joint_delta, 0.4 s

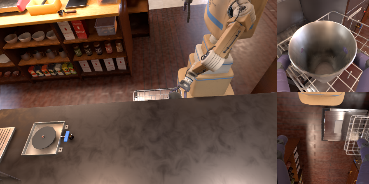R joints 133 -12 -88 88 -84 38 103, 283 22 994, 0 0 -100, 0 100 0, 126, tips 0 -74 146, 0 74 147. L joints 63 45 -129 94 -12 -87 -108, 400 483 635, 62 63 -47, 71 -70 0, 74, tips 0 46 146, 0 -45 147. Torso joints 393. Camera 551 1156 1646, 8 -60 -79, -99 1 -10

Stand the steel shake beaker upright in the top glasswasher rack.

R499499499500500500500500 L400404493308540573534485t500475497i500542489
